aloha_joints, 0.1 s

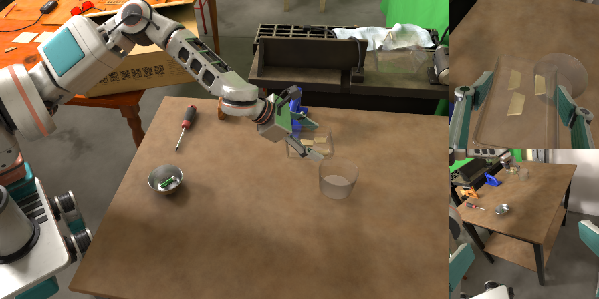R joints 104 39 -22 125 -99 101 -11, 389 -96 1274, 23 86 -46, 97 -24 5, 144. L joints -8 119 -4 80 -123 59 51, 583 871 962, 30 66 -68, 81 -55 -18, 89. Torso joints 179. Camera 1114 321 1712, -62 33 -71, 54 84 -8
[-0.134, 2.074, -0.069, 1.397, -2.140, 1.033, 0.884, 0.62, 1.822, 0.686, -0.379, 2.177, -1.732, 1.763, -0.186, 1.00, 0.179]

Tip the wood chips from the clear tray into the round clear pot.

[-0.161, 2.066, -0.047, 1.367, -2.129, 1.010, 0.859, 0.59, 1.821, 0.687, -0.379, 2.177, -1.731, 1.763, -0.188, 1.00, 0.179]
